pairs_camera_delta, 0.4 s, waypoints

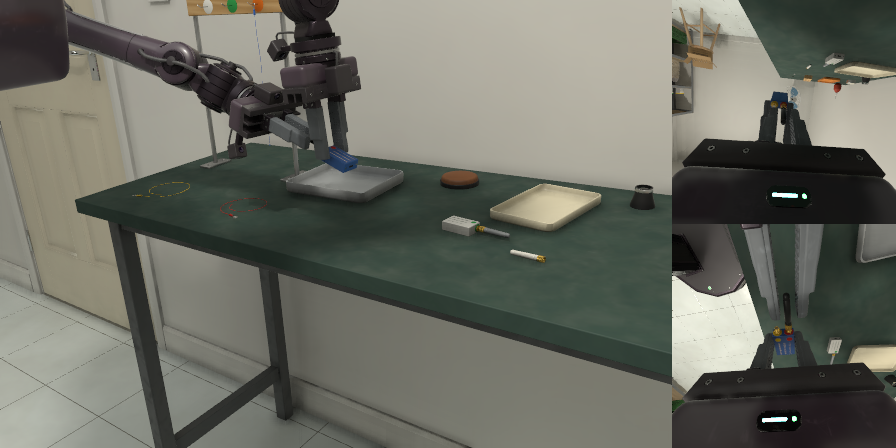R -7 -109 919, 14 95 28, 67 -31 68, 29. L -41 -128 957, 72 47 -51, 67 -28 69, 17. Camera 370, -7 -93 -35

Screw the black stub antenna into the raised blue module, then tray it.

R: position x=+0 y=+0 z=+0 grip=-28 | L: position x=+0 y=+0 z=+0 rotation rx=-36.7 ry=-24.0 rz=+25.9
